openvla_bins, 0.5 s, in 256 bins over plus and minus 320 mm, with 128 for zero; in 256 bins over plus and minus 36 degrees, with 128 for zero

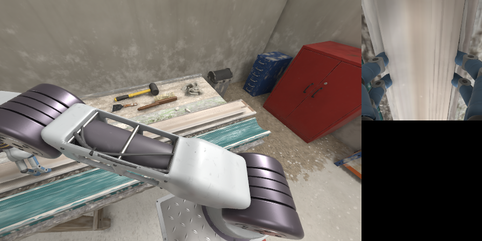R -602 179 541, -1 67 74, -34 -70 63, 84, tips 19 -52 147, 18 48 146, -18 48 147, -18 -51 147. Base. Camera 560, 0 -66 -75

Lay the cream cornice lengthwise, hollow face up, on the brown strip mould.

128 131 131 128 128 128 175 128 116 129 128 146 132 128 145 132 128 109 132 128 128 128
